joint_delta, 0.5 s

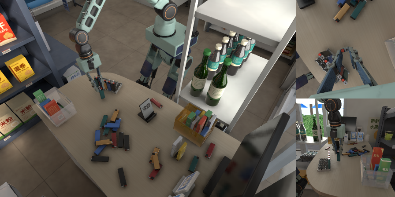R joints 16 43 22 88 -1 51 -87, 585 68 93, 0 25 -97, 100 -2 0, 22. Torso joints 383. Base. Camera 874 769 866, -43 -47 -77, -74 67 0

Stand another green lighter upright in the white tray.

R279326335572336531928491 B500500500
